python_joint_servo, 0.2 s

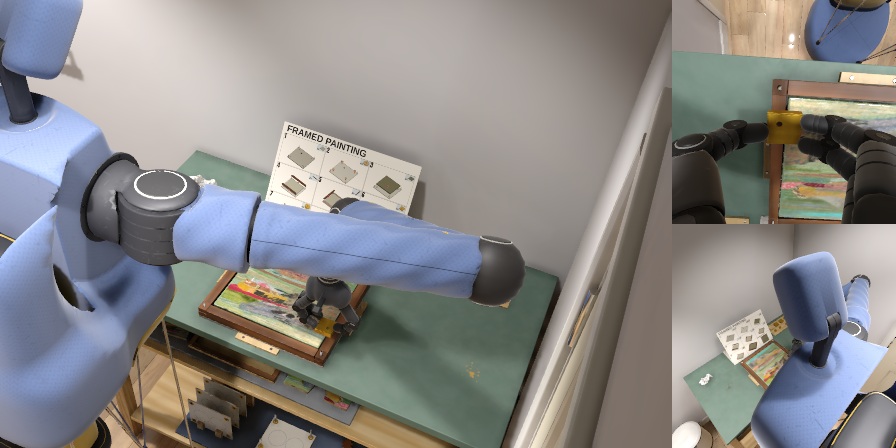R joints 80 72 -116 132 -64 -26 54, 421 -407 94, 0 0 -100, -1 100 0, 35, tips 0 -29 159, 15 28 160, -15 28 160. Torso joints 928. Base. Camera -646 -861 1571, 66 28 -70, 43 -90 5
arm.servo_j([1.399, 1.263, -2.031, 2.301, -1.119, -0.446, 0.941])
arm.gripper.move(0.035)
arm.move_thumb(0.000, -0.029, 0.159)
arm.move_index(0.015, 0.028, 0.160)
arm.move_middle(-0.015, 0.028, 0.160)
torso.move(0.928)
base.move(0.000, 0.000, 0.000)

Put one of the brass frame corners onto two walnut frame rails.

arm.servo_j([1.386, 1.261, -2.033, 2.293, -1.105, -0.451, 0.934])
arm.gripper.move(0.020)
arm.move_thumb(0.000, -0.027, 0.157)
arm.move_index(0.015, 0.026, 0.159)
arm.move_middle(-0.015, 0.026, 0.159)
